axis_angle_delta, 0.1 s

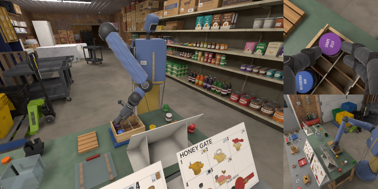R 763 -231 895, -18 -52 -83, -87 47 -10, 40, tips 0 -29 177, 15 29 179, -15 38 178. Base. Camera 1524 -39 1485, -90 -3 -44, -2 100 -2

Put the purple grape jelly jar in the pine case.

position: 0.0 0.1 -0.1; rotation: -0.13 -0.64 0.76 0.1; gripper: 2.5; thumb: 0.0 1.0 -0.3; index: 0.0 -1.6 -0.5; middle: 0.0 0.0 0.0
base: 0.0 0.0 0.0
